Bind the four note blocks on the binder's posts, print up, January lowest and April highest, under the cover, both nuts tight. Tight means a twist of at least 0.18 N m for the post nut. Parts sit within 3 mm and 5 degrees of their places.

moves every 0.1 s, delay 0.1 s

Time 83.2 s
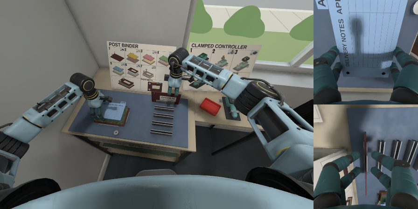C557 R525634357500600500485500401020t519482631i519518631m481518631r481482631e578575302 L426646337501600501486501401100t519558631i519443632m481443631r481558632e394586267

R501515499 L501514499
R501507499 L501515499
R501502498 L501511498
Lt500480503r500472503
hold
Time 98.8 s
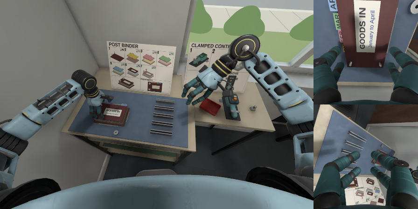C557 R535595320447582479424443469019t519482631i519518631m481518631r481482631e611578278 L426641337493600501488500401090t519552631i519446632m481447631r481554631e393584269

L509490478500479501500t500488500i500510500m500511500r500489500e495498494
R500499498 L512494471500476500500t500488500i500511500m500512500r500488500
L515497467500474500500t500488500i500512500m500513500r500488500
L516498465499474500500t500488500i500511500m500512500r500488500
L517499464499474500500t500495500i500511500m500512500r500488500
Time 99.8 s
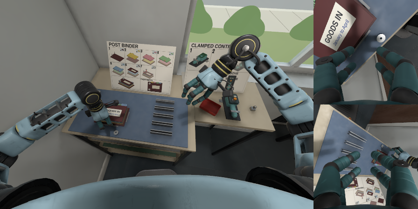C557 R535595320447582479424443469019t519482631i519518631m481518631r481482631e611578278 L437638314493600497551501414041t519527631i519471631m481472631r481529631e389585260

L515514472499474500500
L512519478500474500500i500499500
L510522483500474500500
L507522489500474500500t500501500
L505520493500475500500
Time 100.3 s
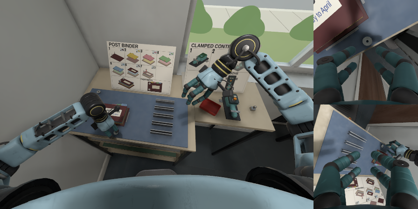C557 R535595320447582479424443469019t519482631i519518631m481518631r481482631e611578278 L443645305495600494578500438037t519526631i519473631m481473631r481526631e390589256

L503516496500478500500
L503512497500482500500
L502507498
hold
L500501499500498500500
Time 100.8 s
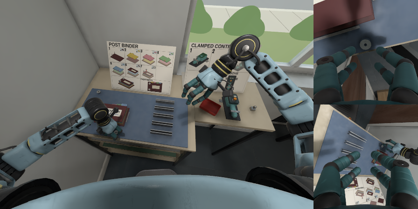C557 R535595320447582479424443469019t519482631i519518631m481518631r481482631e611578278 L444650303497600492592500460038t519527631i519473631m481473631r481527631e392593253

hold
hold
L499504499500502500500
L499508499500504500500
L499512499500505500500
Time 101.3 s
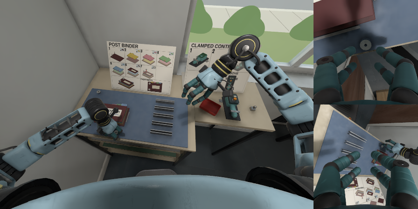C557 R535595320447582479424443469019t519482631i519518631m481518631r481482631e611578278 L444652303496600492591500459038t519527631i519473631m481473631r481527631e392593253

L499514499501504500500
L499514499
L500513499
L500509499500501500500
hold
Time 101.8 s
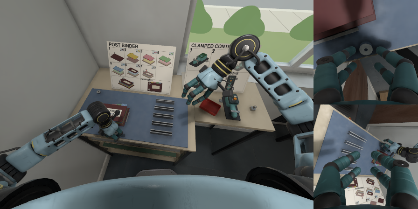C557 R535595320447582479424443469019t519482631i519518631m481518631r481482631e611578278 L444657304496600493590500456038t519527631i519473631m481473631r481527631e393594253

hold
hold
Lt500495500i500505500m500505500r500495500
hold
Lm500505500r500495500
Lt500494500i500505500m500505500r500495500
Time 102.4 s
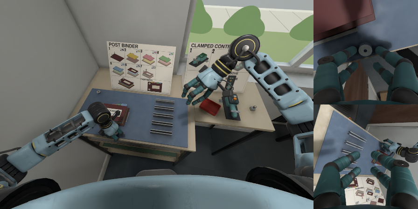C557 R535595320447582479424443469019t519482631i519518631m481518631r481482631e611578279 L444657304496600493589500455033t519525631i519476631m481477631r481522631e393594253

Li500505500m500505500r500495500
Lt500494500i500505500
Lt500493499i500504500
Lt500488496i500514495m500514495r500486495
Lt500479492i500527487m500528487r500472487
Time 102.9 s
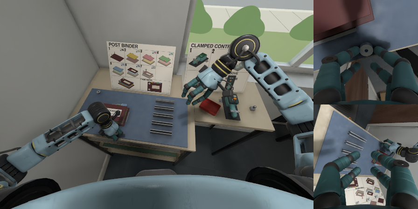C557 R535595320447582479424443469019t519482631i519518631m481518631r481482631e611578279 L443657304497600492589500455021t519520631i519483631m481484630r481515630e392594253

Lt500479491i500530484m500529484r500471484
L500499498t500484494i500524489m500515492r500485492
L500490498t500487496i500519492m500509496r500491496e497495503
L500478498500498500500t500490497i500515494m500505498r500495498
L501464499500492500500t500494499i500510497m500500501r500500501
